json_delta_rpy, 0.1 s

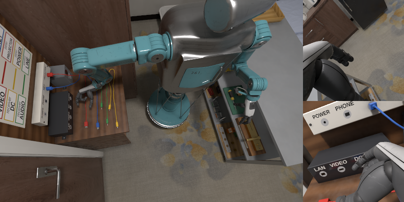R 89 -670 84, 80 -32 -51, -37 -93 0, 40, tips 15 9 124, 15 85 125, 6 43 74. L 336 239 127, -6 0 -100, -100 0 6, 96, tips 15 12 123, 21 -106 124, 4 -106 125. Base. Camera 466 -368 994, -33 12 -94, 21 98 5

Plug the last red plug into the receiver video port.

{"right": {"position": {"x": 6.1, "y": -3.7, "z": -8.7}, "rotation": {"roll": -0.1, "pitch": -0.2, "yaw": 4.6}}}
